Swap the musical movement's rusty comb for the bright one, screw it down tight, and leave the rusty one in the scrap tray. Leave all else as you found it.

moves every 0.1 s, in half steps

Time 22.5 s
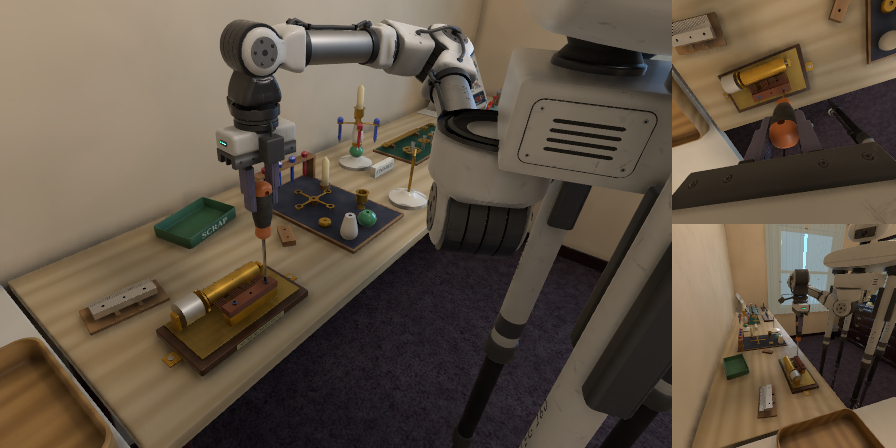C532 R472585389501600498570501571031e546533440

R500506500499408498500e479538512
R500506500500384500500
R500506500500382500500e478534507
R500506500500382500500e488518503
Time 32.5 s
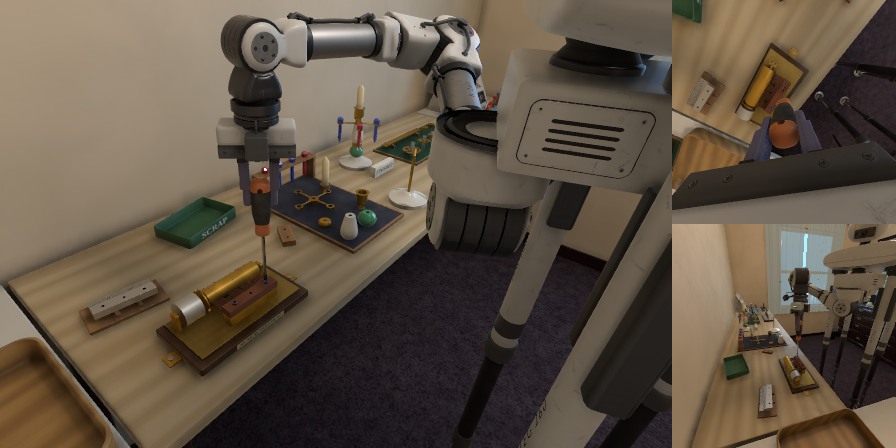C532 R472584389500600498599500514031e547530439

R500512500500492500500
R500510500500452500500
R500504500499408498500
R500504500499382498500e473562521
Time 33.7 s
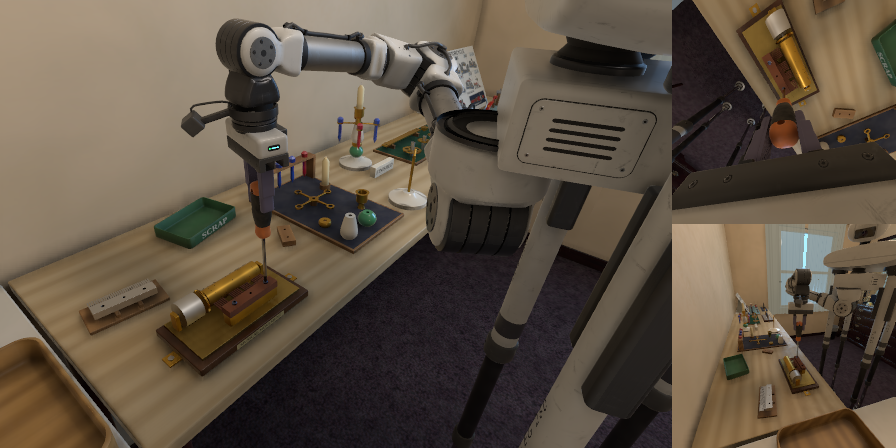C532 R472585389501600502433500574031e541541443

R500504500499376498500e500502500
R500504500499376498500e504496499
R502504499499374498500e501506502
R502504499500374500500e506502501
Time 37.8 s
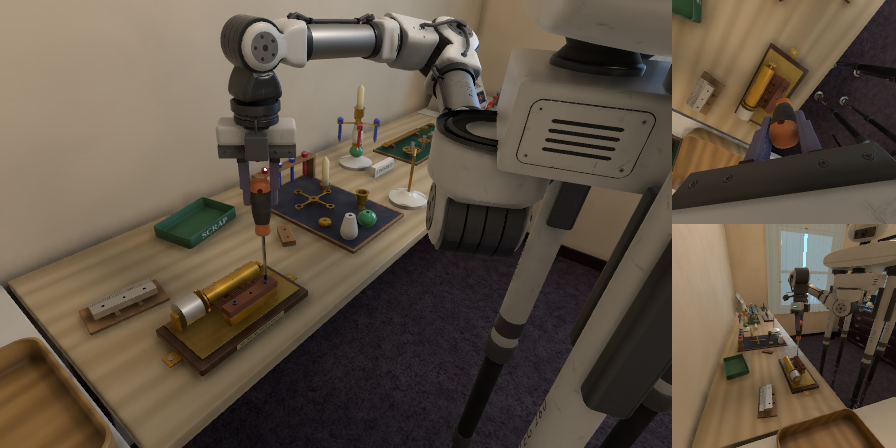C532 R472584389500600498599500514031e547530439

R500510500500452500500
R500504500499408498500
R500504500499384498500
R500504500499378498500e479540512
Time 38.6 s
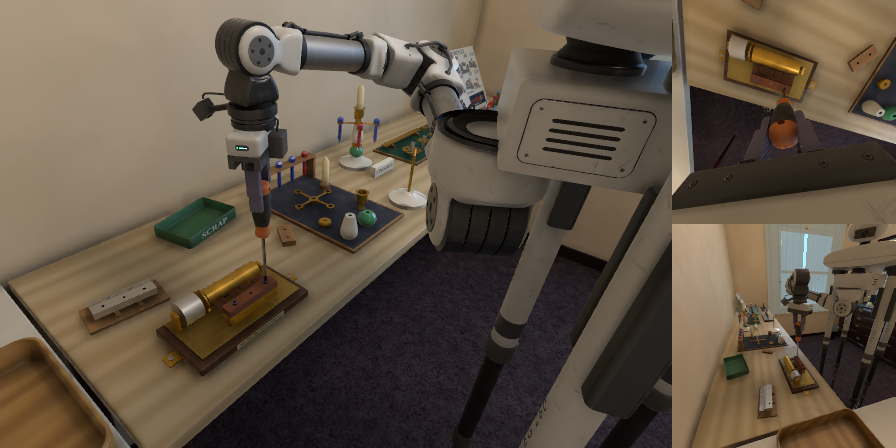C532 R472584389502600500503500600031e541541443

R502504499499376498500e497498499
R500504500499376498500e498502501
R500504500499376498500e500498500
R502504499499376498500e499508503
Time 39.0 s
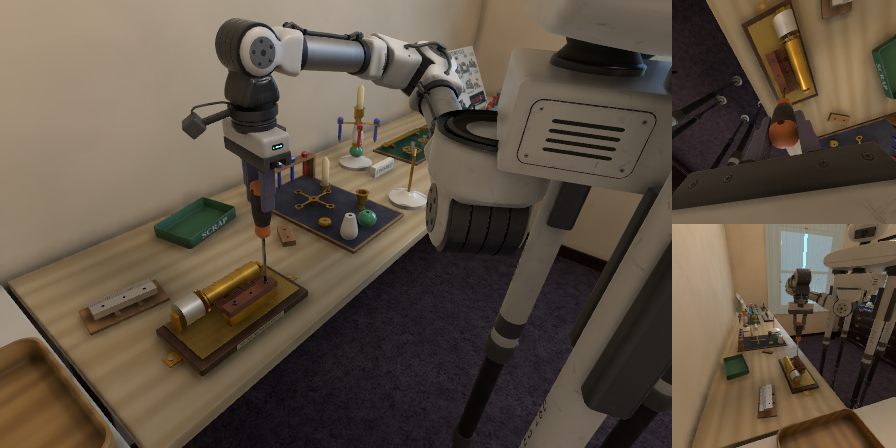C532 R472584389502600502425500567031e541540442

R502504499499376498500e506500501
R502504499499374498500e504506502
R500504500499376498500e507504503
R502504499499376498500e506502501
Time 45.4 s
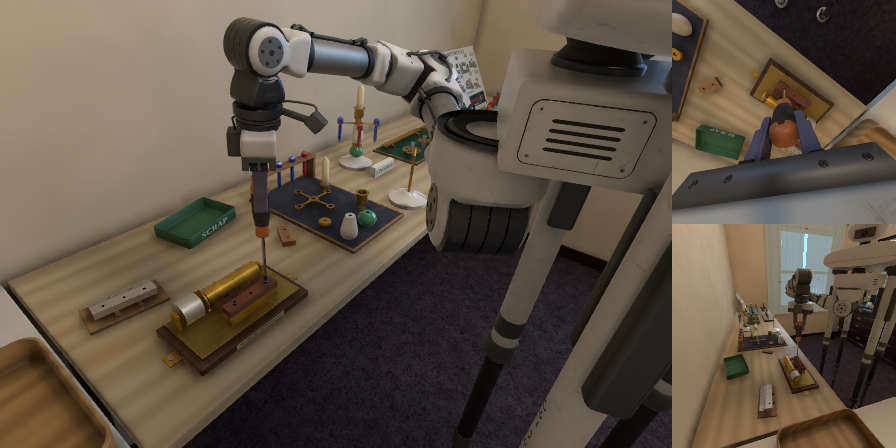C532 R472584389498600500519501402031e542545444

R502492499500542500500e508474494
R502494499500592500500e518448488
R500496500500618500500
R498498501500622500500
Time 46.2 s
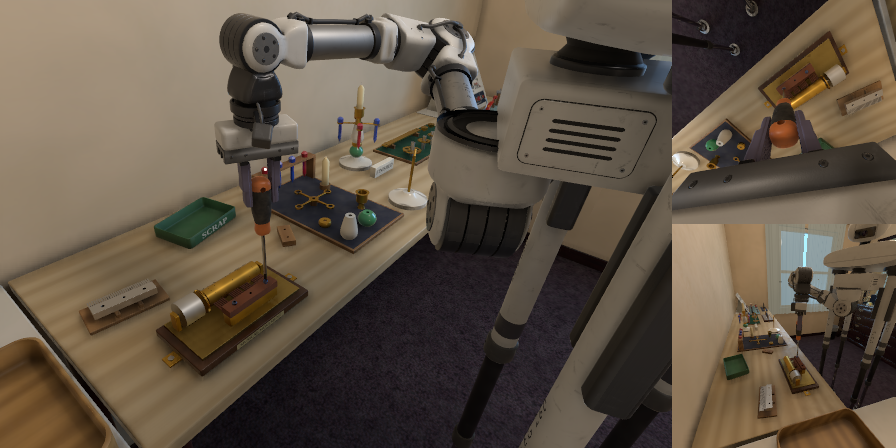C532 R472583389499600502407500463031e545531439

R500500500500624500500e494496499
R500498500500622500500e494496499
R500500500500622500500e496500501
R500500500500624500500e497500499
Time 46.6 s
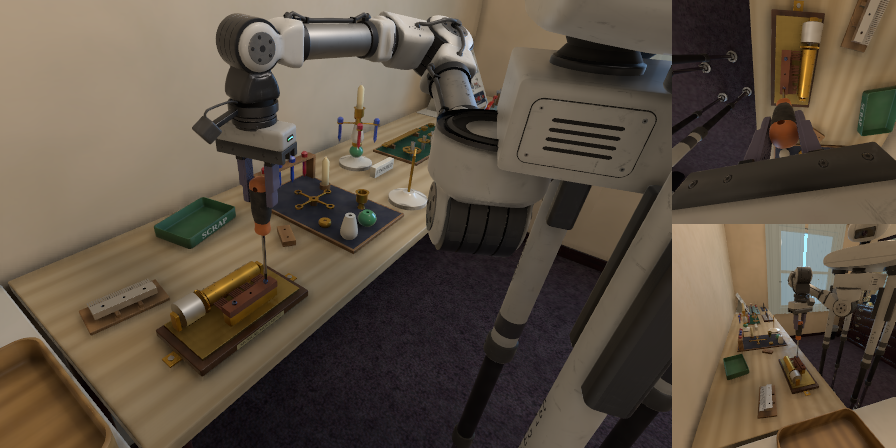C532 R472583389501600502412500548031e545530439

R499500498500624500500e499498498
R500498500500622500500e500502500
R500500500500622500500e501510504
R500500500498622501500e504500499
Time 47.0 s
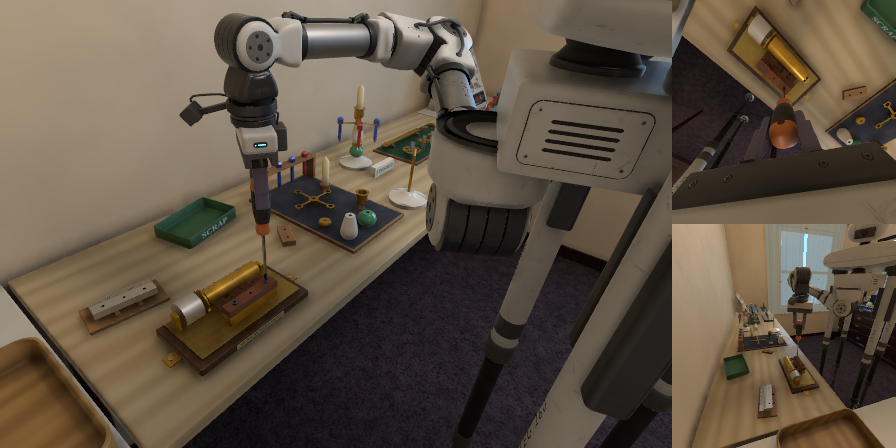C532 R472583389502600500480500598031e544531439

R500500500500624500500e506500501
R500498500500624500500e504506502
R500500500500622500500e507500500
R500500500498622501500e509500499
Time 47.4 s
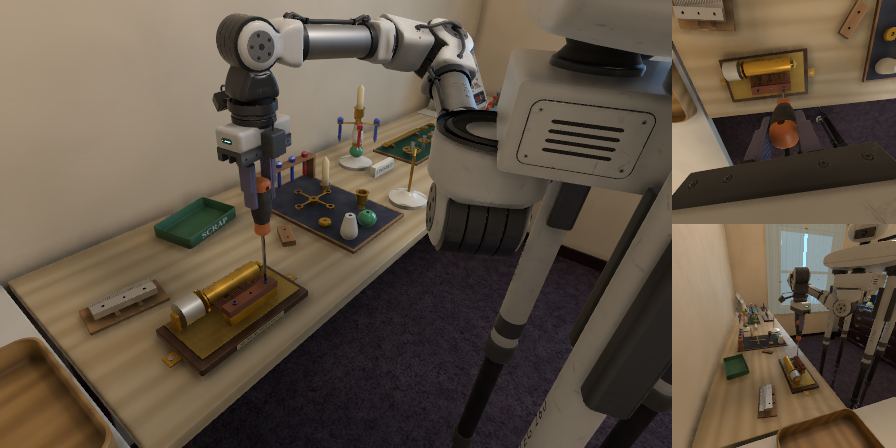C532 R472583389502600499562500578031e546531439

R500500500500624500500e508502502
R500500500500616500500e507500500
R501500502500574500500
R500498500500530500500
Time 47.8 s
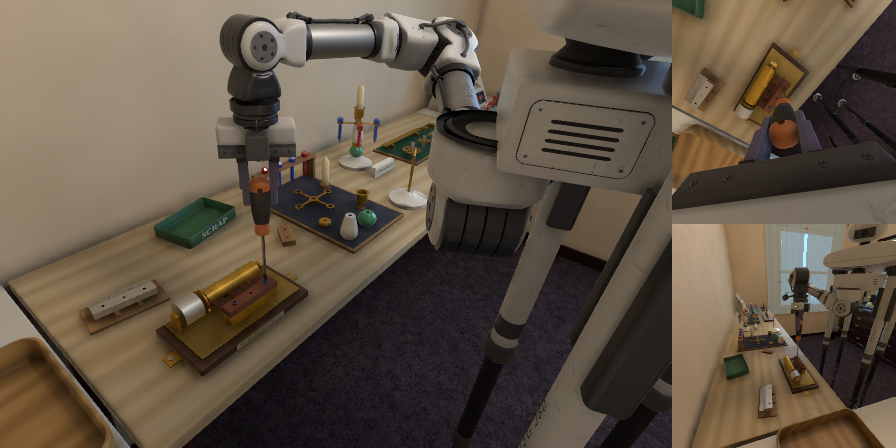C532 R472583389500600498599500515031e547530439

R500498500
hold
R500502500
R500508500
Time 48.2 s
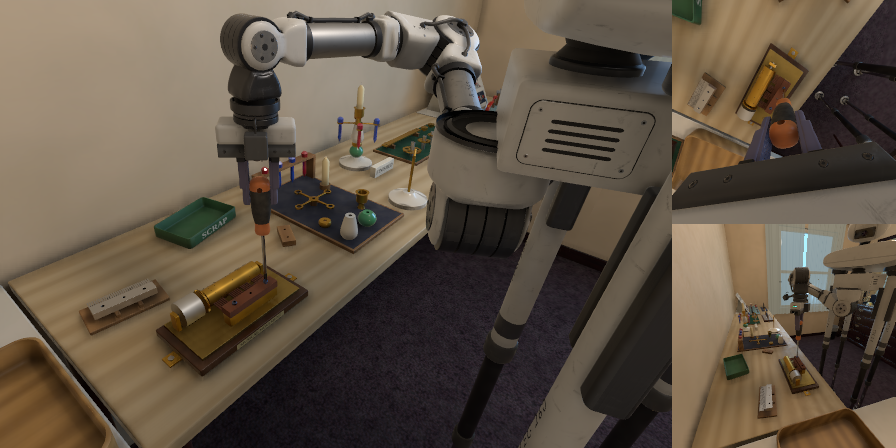C532 R472583389500600498599500513031e547530439

R500512500500492500500
R500510500500452500500
R500506500500408500500
R500506500499384498500
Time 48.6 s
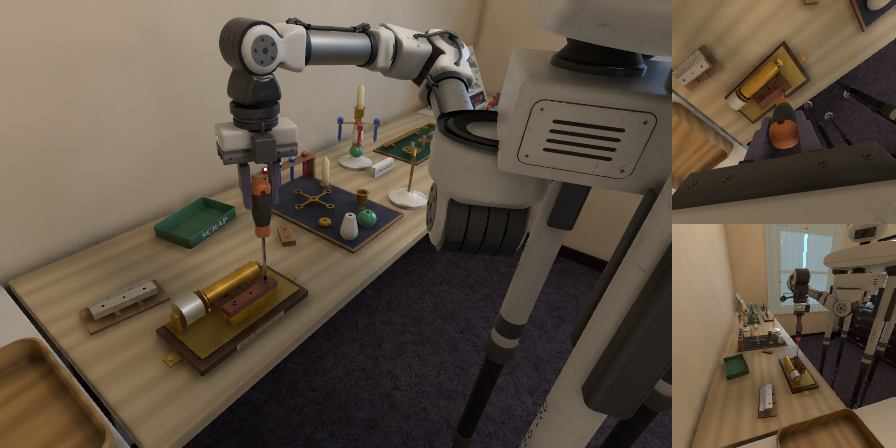C532 R472584389501600498585500552031e545535441

R500506500499378498500e476548514
R500506500497376499500e490522507
R502506499498376501500e497502499
R502506499500376500500e494500499
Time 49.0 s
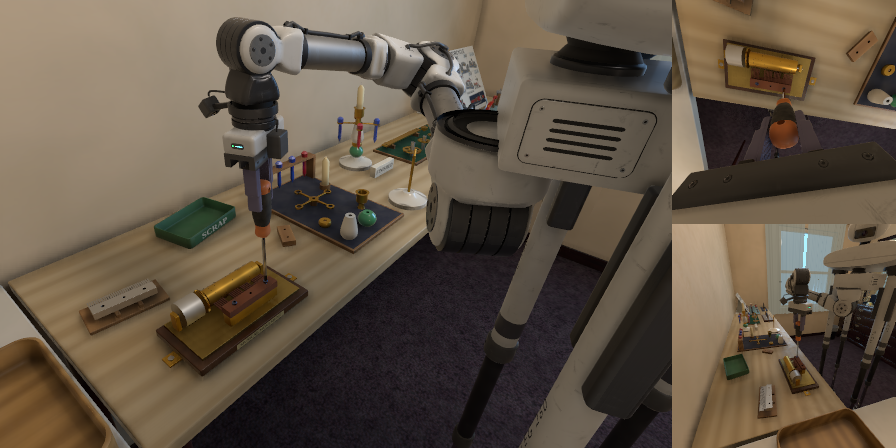C532 R472584389502600500516500599031e542541443

R500506500500378500500e499496498
R500506500499378498500e499496498
R500506500499376498500e498502501
R502506499500376500500e499498498
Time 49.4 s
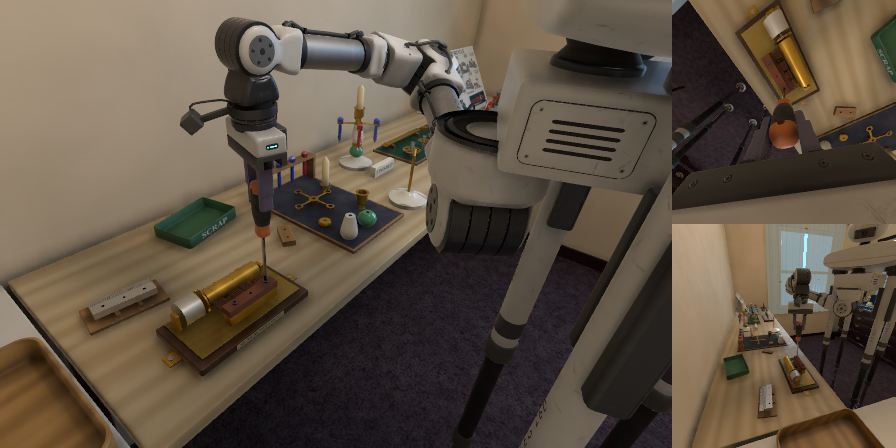C532 R471584389502600502435500576031e541540442

R502506499500376500500e501506502
R500504500499378498500e503500501
R500504500499376498500e498514504
R500504500499376498500e504506502
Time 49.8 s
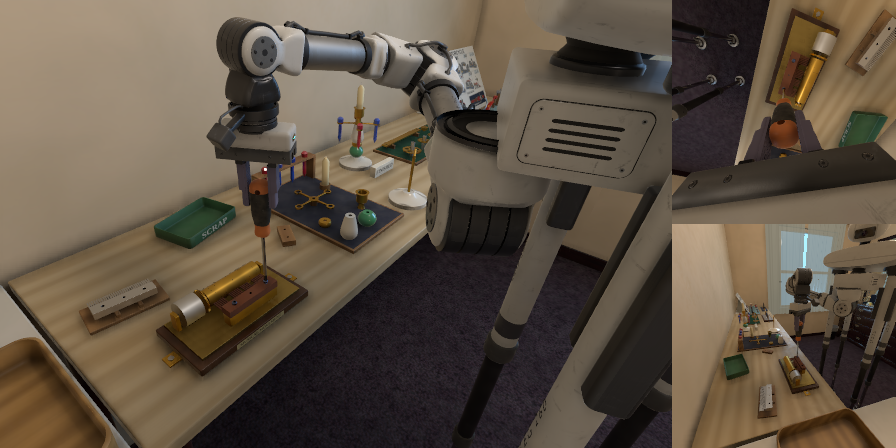C532 R472584389500600503400500500031e541540442

R502504499500376500500e504508502
R500504500500378500500e508504502
R500504500500378500500e508504502
R501504502499378498500e507510503
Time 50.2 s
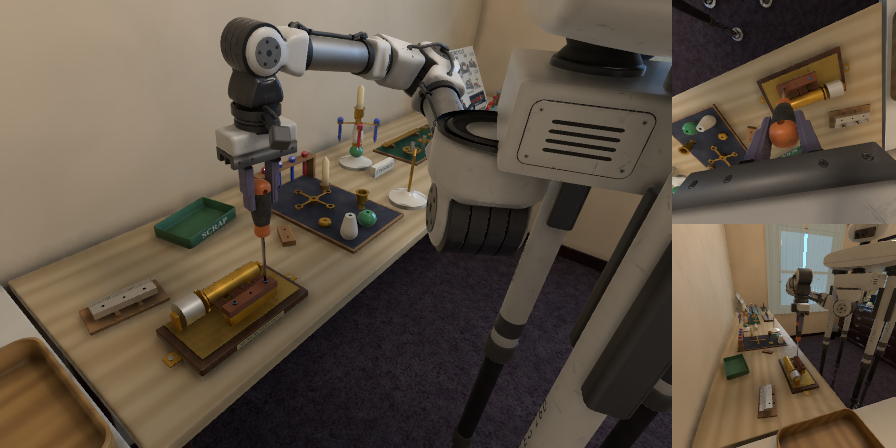C532 R472584389498600502434500424031e542541443

R501504502500376500500e507510503
R500504500500376500500e502514503
R500504500500384500500e494528506
R500504500500424500500
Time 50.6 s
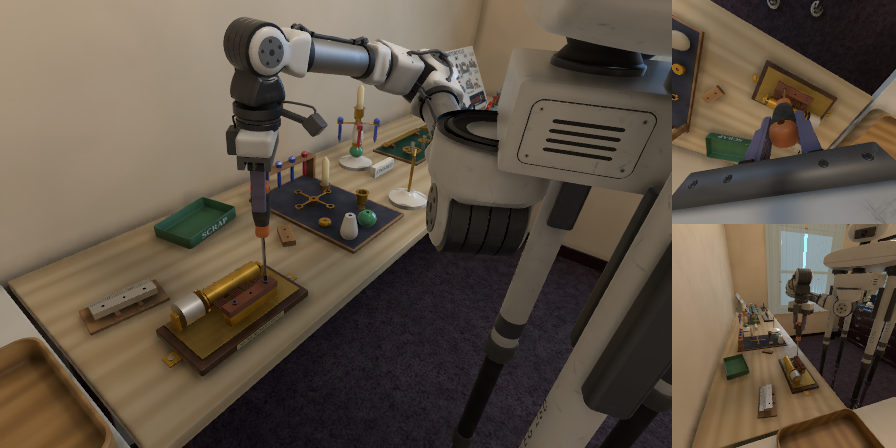C532 R472584389497600500510501401031e542544443

hold
hold
hold
R500494500499506498500
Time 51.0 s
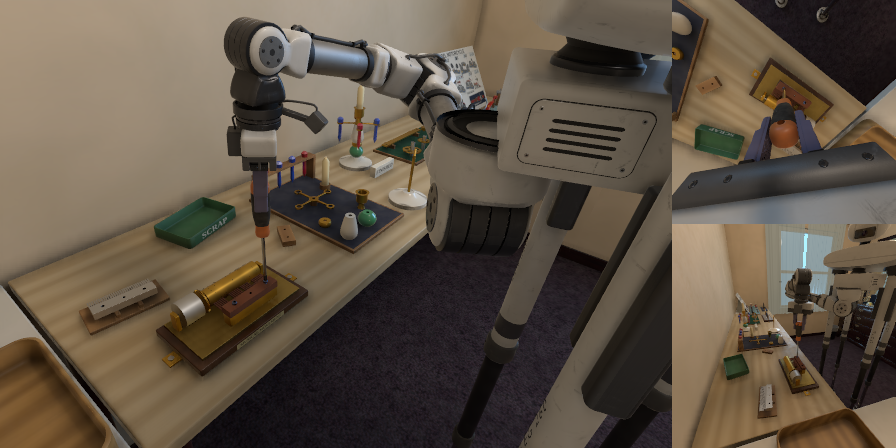C532 R472584389497600500515501401031e542546444

R500484500499516498500
R500480500497540499500
R499482503497564499500e515460490
R498484504499590498500e523444487
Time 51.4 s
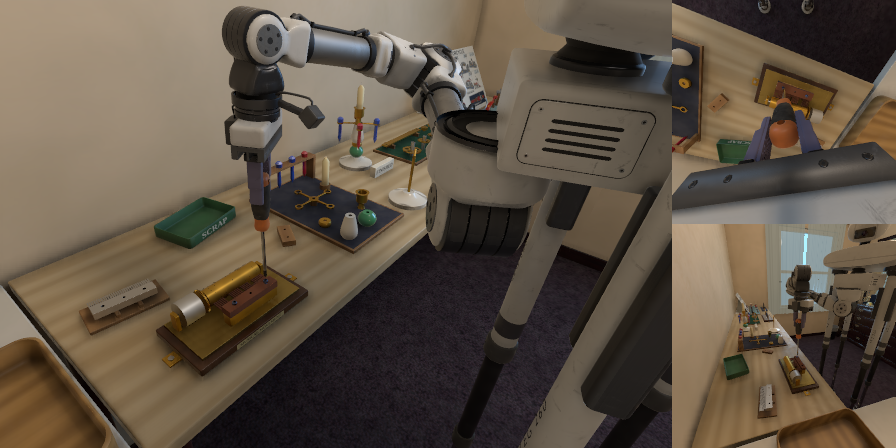C532 R471581389498600499482499402031e543541443

R497484502499604498500e521434481
R495490496499612498500e519434478
R494494492497612499500e502462484
R492498488497612499500e488492496
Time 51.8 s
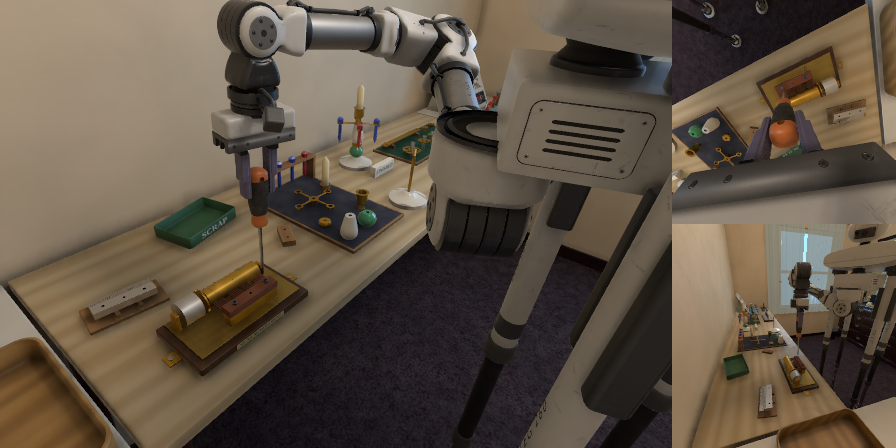C532 R471579388499600499417499444031e546530439

R491498487499612498500e483494499
R493500486498614497500e480496499
R493500483498614497500e481500501
R492500484499614498500e480500499
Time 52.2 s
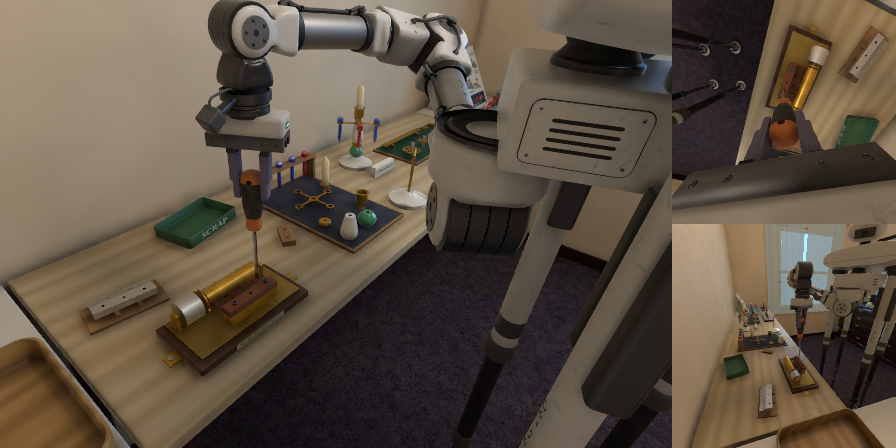C532 R469579385500600499402500521031e542529439

R492500484499614498500e480500499
R492498484499614498500e477506501
R493500483498614497500e474508501
R491500482499614496500e474500498
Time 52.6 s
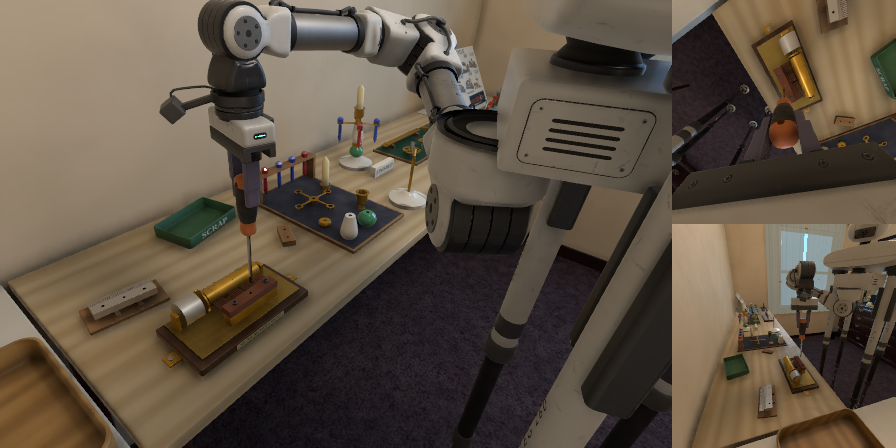C532 R467579382500600498447502585031e537530439

R489500481499614496500e476496497
R489498481501612497500e475496495
R489498483501612497500e478496496
R489498483501606497500e478498496
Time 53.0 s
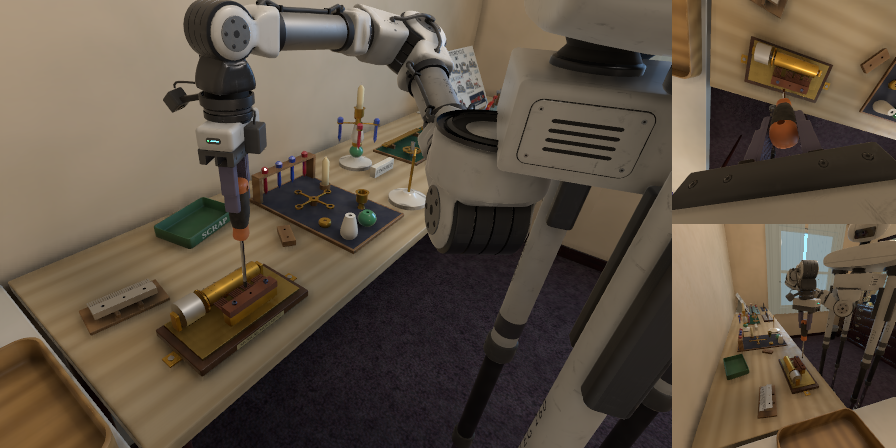C532 R465579378502600498524501597031e532529438

R490498485501594497500e479502497
R492500488502570499500e479512502
R496500493500546500500e488506501
R498500497500524500500e497500499
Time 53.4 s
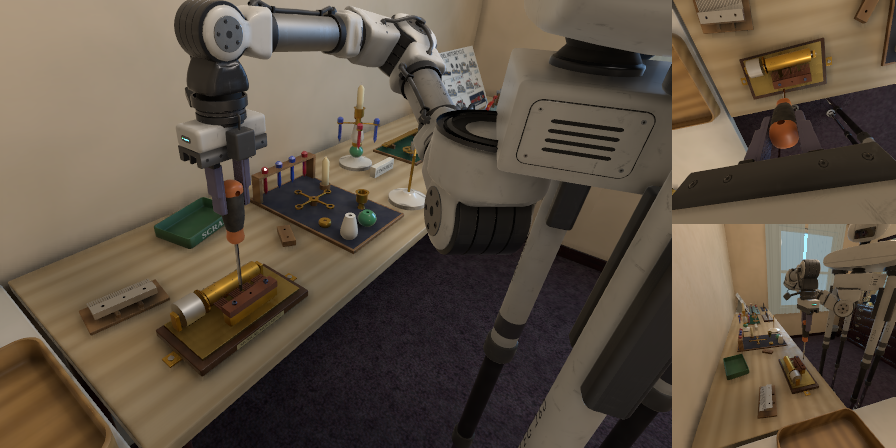C532 R463579376502600498564500577031e529530438

hold
hold
hold
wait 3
R491510497500510500500
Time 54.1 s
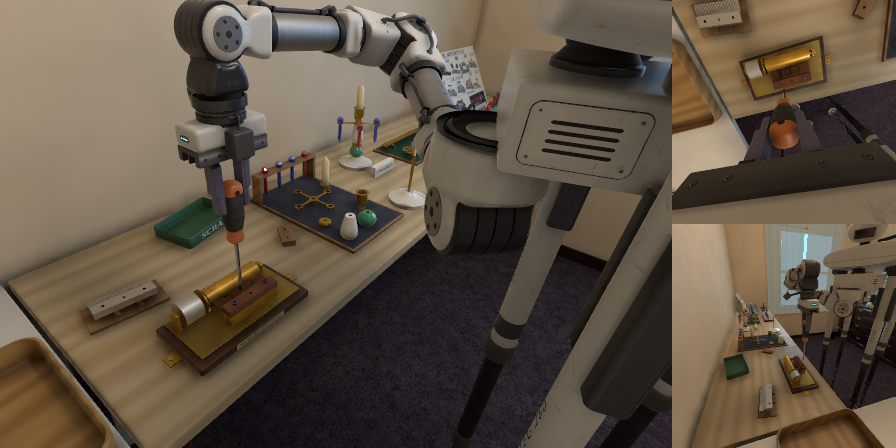C532 R463579376502600498565500576031e529530438

R482522495500518500500
R482526495500516500500
R489522498500510500500
R497512499
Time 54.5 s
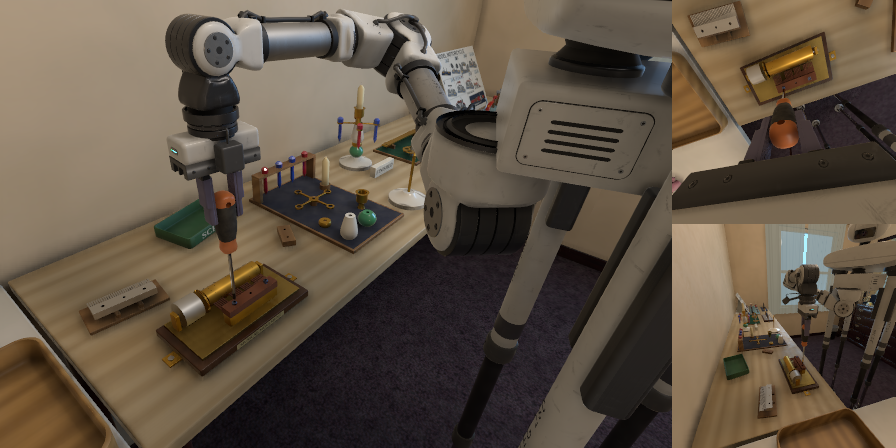C532 R460583375502600498572500569031e526530437

hold
R500500500
hold
R500502500
R500508500
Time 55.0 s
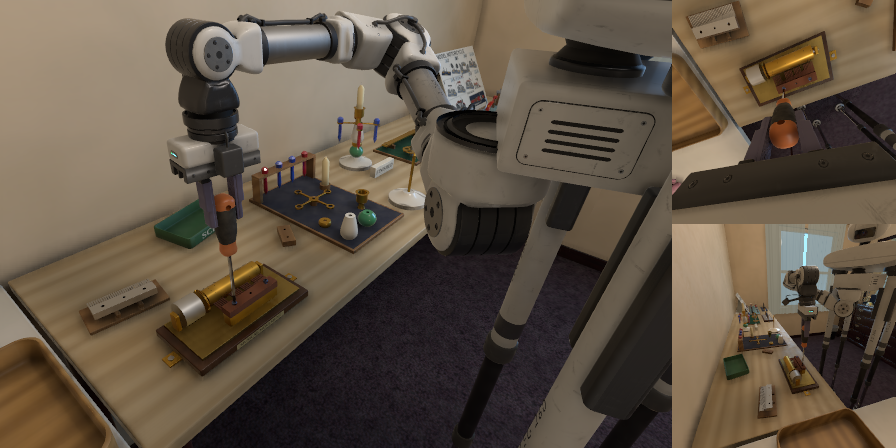C532 R460584375502600498573500569031e526530437

R498512501500492500500
R498510501500452500500e491522508
R500506500500408500500e481540511
R500506500500382500500
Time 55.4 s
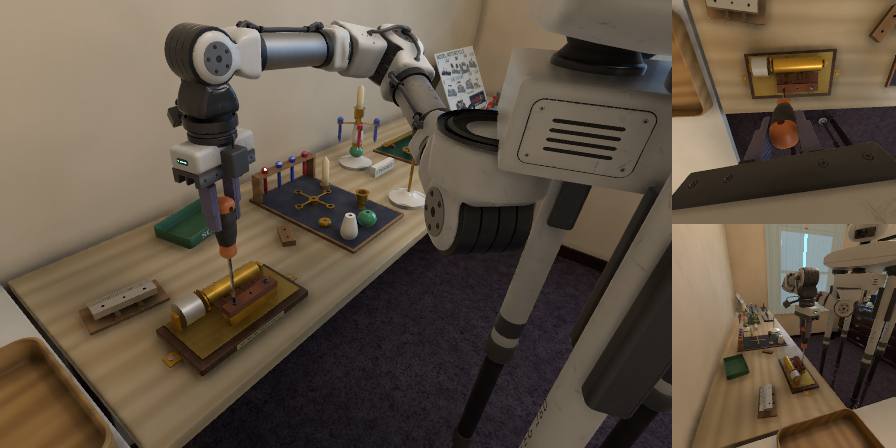C532 R460585375502600499538500593031e524534438

R500506500500376500500e473558511
R500506500498376501500e488526503
R500506500498376501500e494516502
R500506500500374500500e498504501
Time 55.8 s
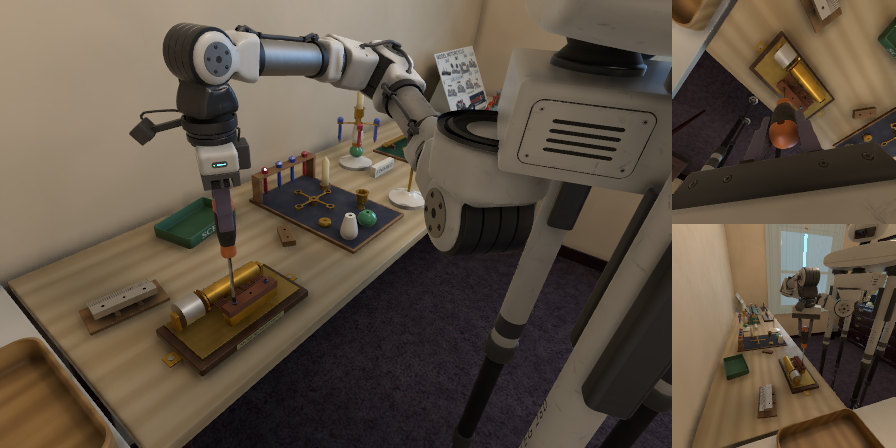C532 R460585375502600500454501589031e520541439

R500506500500374500500e496508501
R500506500500374500500e503496501
R500506500500376500500e499506503
R500506500500376500500e503498501
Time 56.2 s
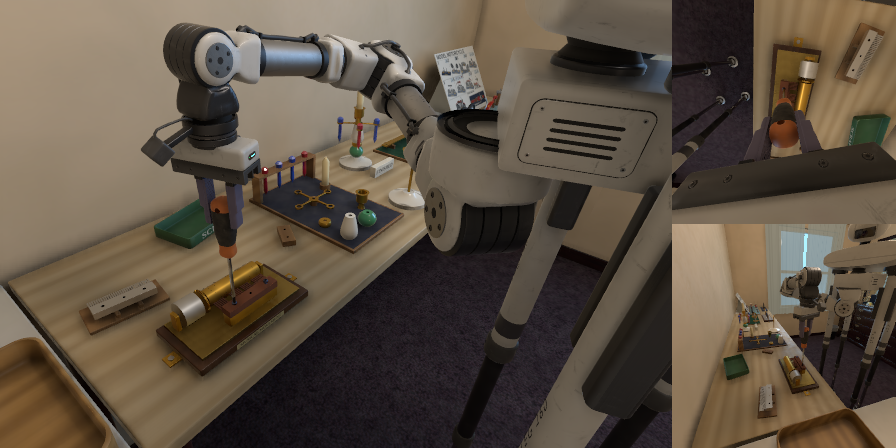C532 R460585375501600502402501521031e520541439

R500506500500374500500e499512503
R500506500500374500500e507502503
R500506500500376500500e503512505
R500506500500376500500e506500501
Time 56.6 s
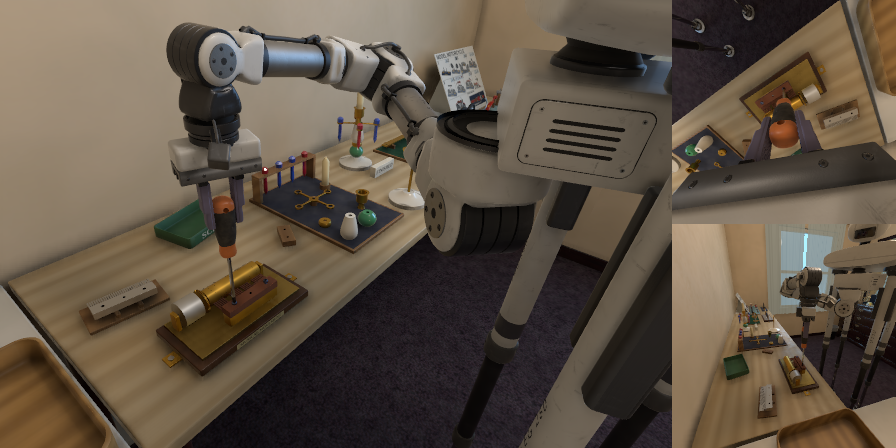C532 R460585375499600502421500438031e520542440

R500506500500374500500e502512503
R500504500500374500500e508504504
R501504502500376500500e503516505
R501504502500376500500e505508504
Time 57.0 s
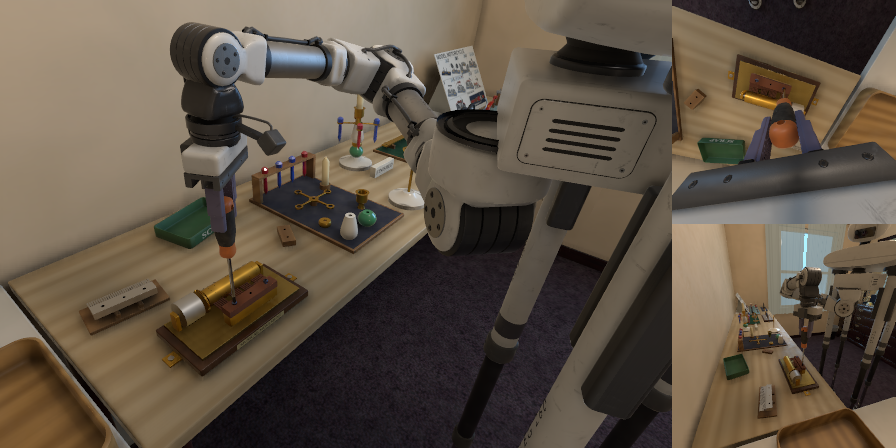C532 R460585375498600500497500400031e521543440

R500504500500384500500e503512505
R500498500500424500500
R500494500500476500500
R500492500500542500500e509472496
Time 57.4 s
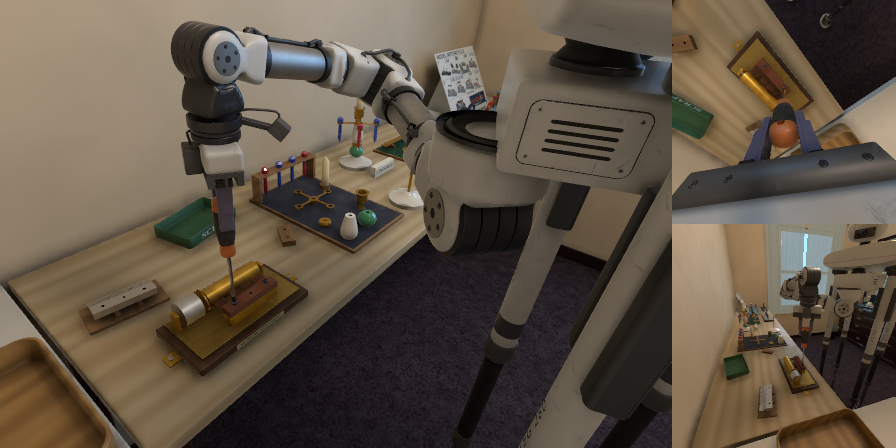C532 R460584375498600500537500407031e521545440

R500494500500592500500e518446491
R501496502500618500500
R500498500500622500500
R500500500500622500500
